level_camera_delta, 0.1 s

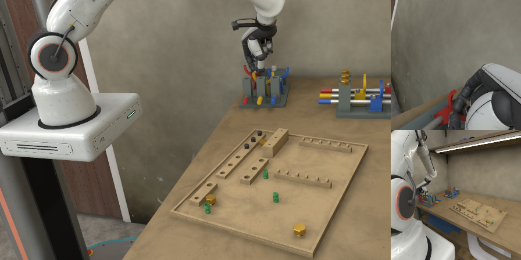R 153 468 1409, 3 100 0, -22 0 98, 0, tips 25 53 155, 26 79 157, 9 64 89, -14 61 80, -32 60 72. Base. Camera 541, -6 42 90, 99 13 0

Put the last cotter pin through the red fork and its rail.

R500505500500500497500t501507497i501494497m500500500r500500500l501500500 B500500500
